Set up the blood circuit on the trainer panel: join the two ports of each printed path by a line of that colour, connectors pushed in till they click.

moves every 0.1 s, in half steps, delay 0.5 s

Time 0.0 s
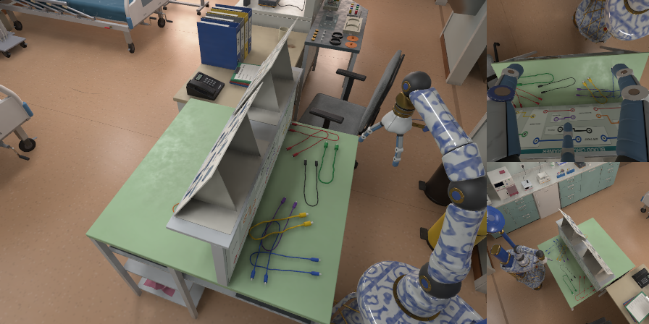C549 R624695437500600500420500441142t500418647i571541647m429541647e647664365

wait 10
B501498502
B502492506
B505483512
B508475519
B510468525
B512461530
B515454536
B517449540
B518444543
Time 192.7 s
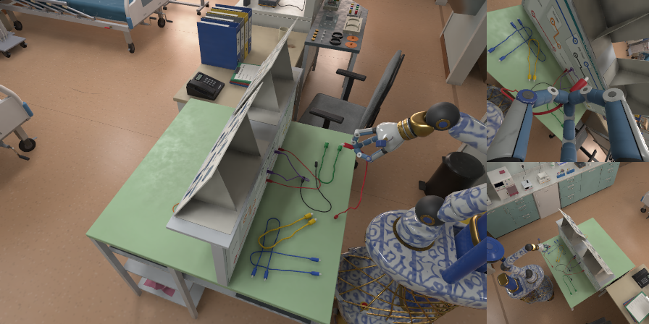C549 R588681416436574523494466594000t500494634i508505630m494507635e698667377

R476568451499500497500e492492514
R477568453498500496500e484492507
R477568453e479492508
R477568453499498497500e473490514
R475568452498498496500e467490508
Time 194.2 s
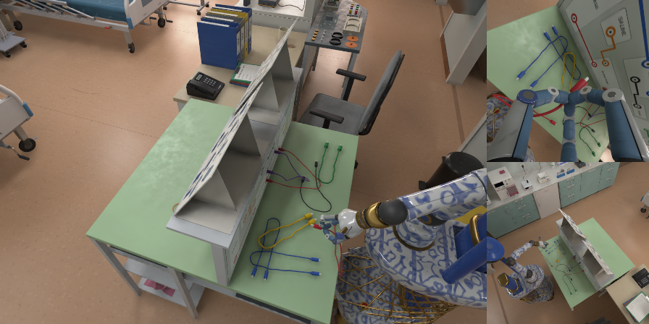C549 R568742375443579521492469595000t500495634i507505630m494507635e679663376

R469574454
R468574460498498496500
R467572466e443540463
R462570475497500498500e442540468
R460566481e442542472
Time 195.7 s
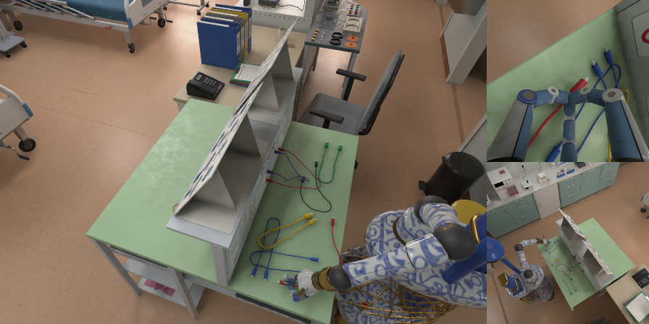C549 R543795350448583519490472596000t500495634i507505630m494507635e640691344

hold
hold
Rt500507494i497498497m510491491
Rt500500496i500500499m503495494
Rt500493498i504502501m496499497
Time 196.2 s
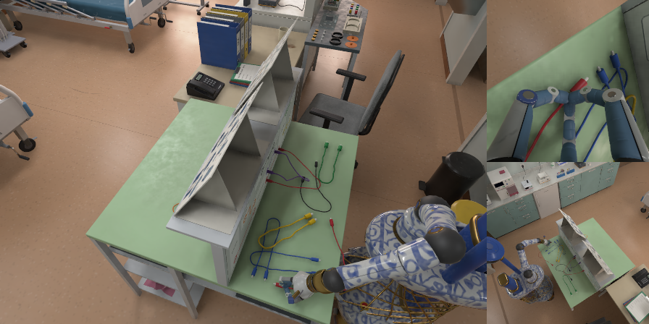C549 R540799349448583518490473596000t500495634i507505630m494507635e636695344

Rt500491499i505503502m493501498
Rt500492500m493502499
hold
Rt500499500m498501501
hold
Rt500497500i504502501m497502501
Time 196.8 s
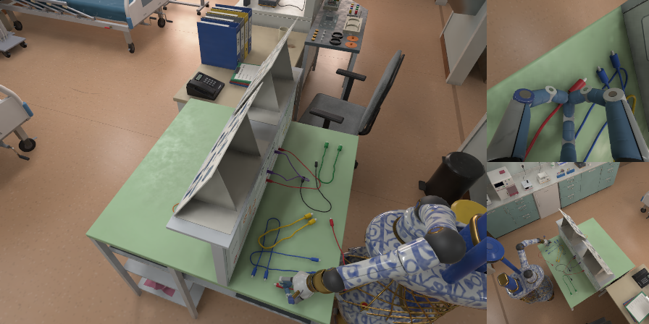C549 R540799349448583518490473596006t500489632i510506631m491506632e636695344

Rm497502500
hold
hold
R503494499
R505484499
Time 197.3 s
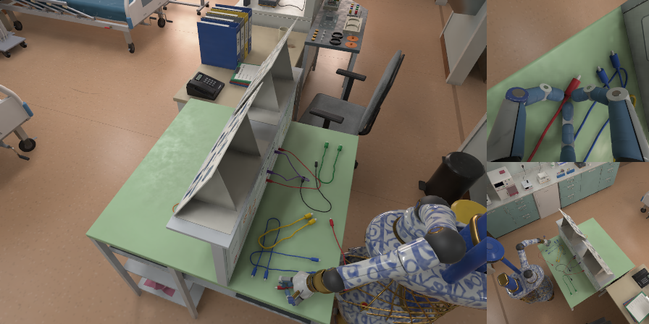C549 R540799349448583518490473596015t500484633i513507632m486508633e636695344

R510476499
R514470499
R512474500
hold
R500498500501500498500
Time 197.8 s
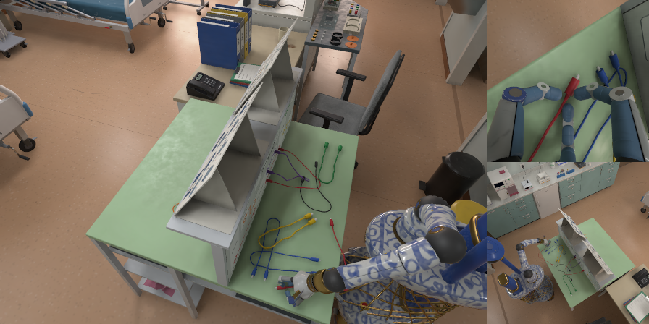C549 R541798349448583518490473596021t500481633i516509633m484510633e636695344

hold
hold
R502500501500494500500
R501500503500488500500
R500500504500484500500
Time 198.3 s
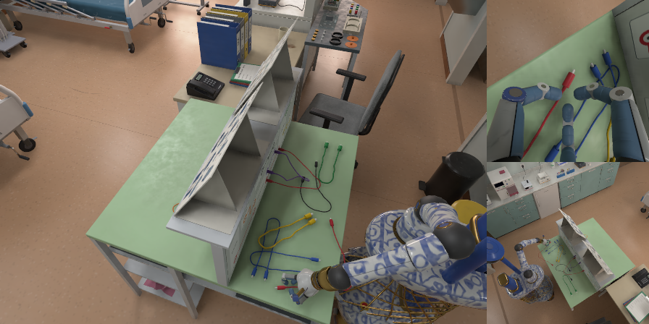C549 R543793349448584518489473596021t500481633i516509633m484510633e640691345

R497500505500480500500
R499502506500474500500
R499502506500470500500
R499502506500472500500e485482533
R500502504498476499500e491492518
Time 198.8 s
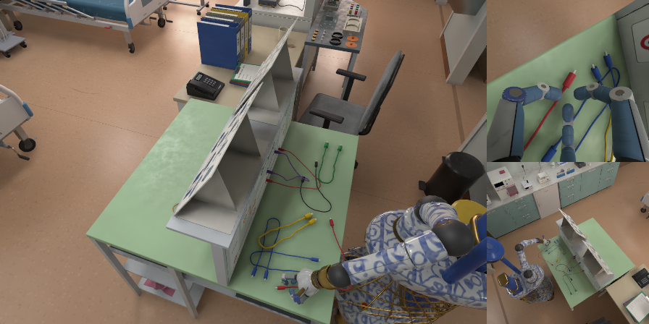C549 R543793349447584514482472594021t500481633i516509633m484510633e639689348

R501502503500482500500e493496512
R498502503500486500500e494498510
R499502502500492500500
hold
hold
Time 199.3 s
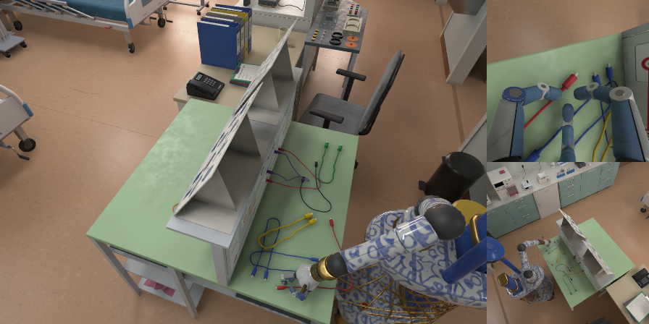C549 R543793350445584502461472588022t500481633i516509633m484510633e635685355

hold
R497500501
R496504500e495504497
R493508500e492508493
R493508500e492508493
R493508500e493508496
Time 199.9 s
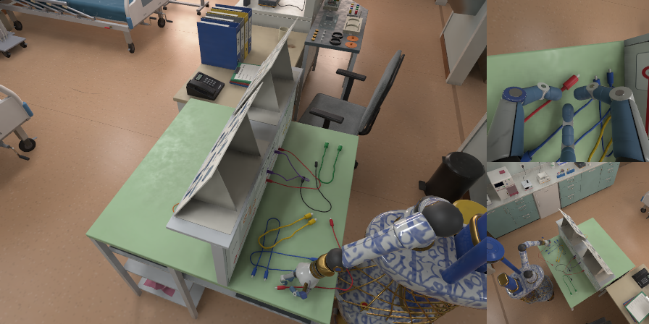C549 R543794351445583498454472584022t500481633i516509633m484510633e634684357

R494508499e493508496
R494508499e495508497
R494506499e495508497
R494506499e495508497
R496508500e495506497
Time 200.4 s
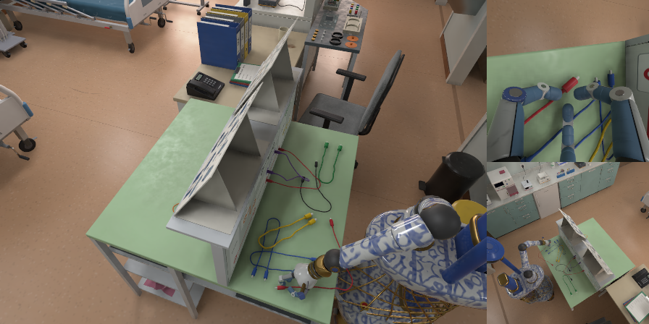C549 R541795351445584498454472584022t500481633i516509633m484510633e633685356

R499508502e495504497
R500506500e497504498
R500506500e498504499
R500504500e499504497
R500500500
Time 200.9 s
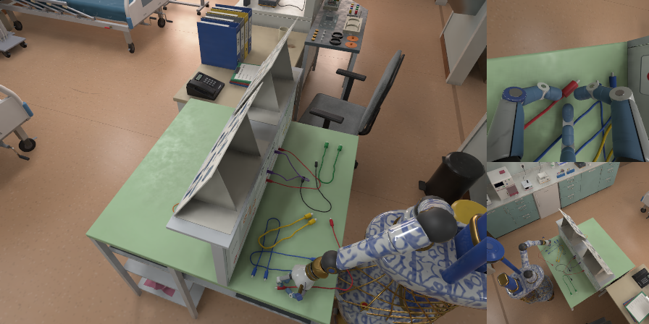C549 R539798350445584498454472584022t500481633i516509633m484510633e631688355

hold
Rt500499500
hold
hold
hold
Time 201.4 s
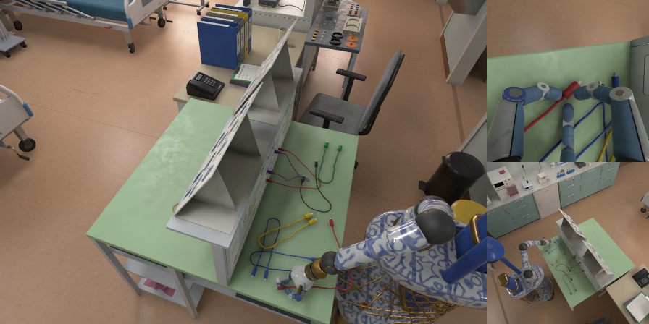C549 R539799350445584497454472584021t500482632i516509633m484510633e631689354

Ri499500500m501500500
R500502500t500504501i495497500m504497500
R500504500e497502501
R500506500t500504501i495497500m504497500e498504499
R502510501t500500499i499500499m505497500e498506496
Rt500499499m505498500e498504496
Rm505498500
Ri499499500m505497500
Rt500500501m501499499
Rt500502499i496498498m503498497
R500506500t500504499i494497497m504498496
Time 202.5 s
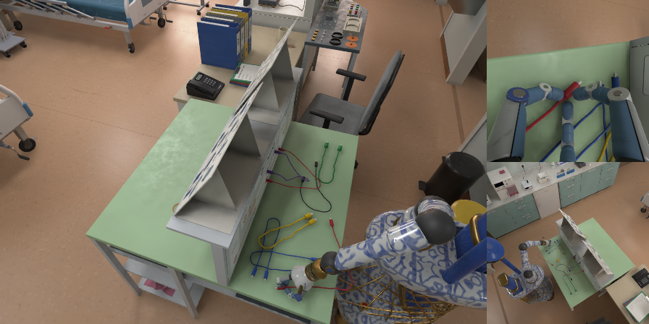C549 R539799350445583497454472584015t500484633i515509634m488506633e631689354

R500500500t500503498e505504491
R499492502m504497496e511504486
R499486502t500503498i498499499e515504483
R500480500i498499499m503497498e520502482
R500476500t500501500i501500501m501498500e520500482
